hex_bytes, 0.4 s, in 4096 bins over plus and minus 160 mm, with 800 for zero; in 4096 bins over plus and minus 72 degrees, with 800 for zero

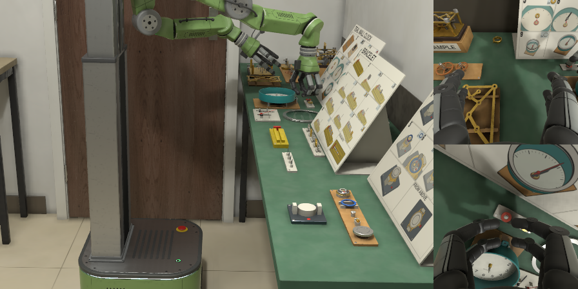R 331 557 2156, -1 100 0, 50 0 -87, 16, tips 18 -16 130, 18 16 131, -18 16 131, -18 -16 131. L 239 492 2397, 82 57 -4, -4 0 -100, 126, tips 18 79 144, 18 -79 144, -18 -79 144, -18 79 144. Base. Camera 587, 1 33 94, 100 -2 0

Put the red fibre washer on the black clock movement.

7F68028608007FE86BDDF800800800800800800800800800800800800800800800800800800000800800800800800800800800800800800800800800800
